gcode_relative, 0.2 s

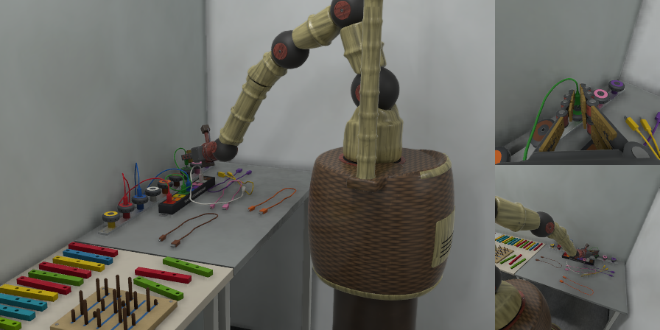R 789 -155 95, 86 -41 -31, -43 -90 2, 11. Base. Camera -620 1695 734, 51 -81 -28, -85 -53 0

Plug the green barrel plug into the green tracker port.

G91 G1 X0.0 Y0.5 Z-3.8 A0.0 B0.0 C0.0 S0.0
